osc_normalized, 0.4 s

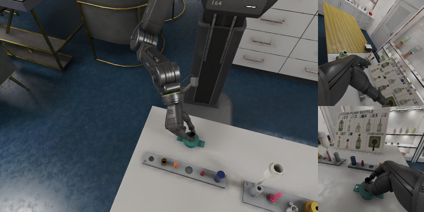R 552 -81 40, 14 63 -76, 98 -19 2, 2, tips 18 29 104, 14 50 105, 5 38 53, -8 36 47, -18 35 43. L 530 216 408, 79 -53 -32, -42 -84 35, 81, tips 13 10 103, 18 -89 104, 3 -89 105, -11 -90 102, -24 -88 86. Base. Camera 882 -117 640, -57 -11 -81, -20 98 0

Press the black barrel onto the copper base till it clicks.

[0.016, -0.004, 0.082, 0.015, -0.020, 0.003, 1.00, 0.002, 0.006, -0.003, 0.002, -0.008, -0.005, 0.000, 0.000, 0.000, 0.000, 0.000, 0.000, 0.000, 0.000, 0.000, 0.012, -0.002, -0.005, 0.000, 0.000, 0.000, -1.00, 0.000, 0.000, 0.000, 0.000, 0.000, 0.000, 0.000, 0.000, 0.000, 0.000, 0.000, 0.000, 0.000, 0.000, 0.000, 0.000, 0.000, 0.000]
